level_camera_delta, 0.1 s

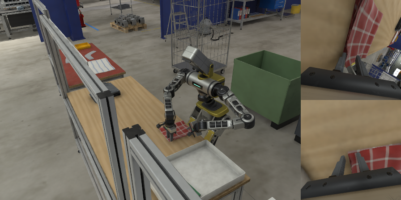R 76 1151 1365, 0 100 0, -46 0 89, 35. L 230 1143 1427, -33 70 64, -32 -72 62, 30. Base. Camera 1977, -3 51 86, 100 6 0

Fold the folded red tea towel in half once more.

R500499500 L504500494 B500500500
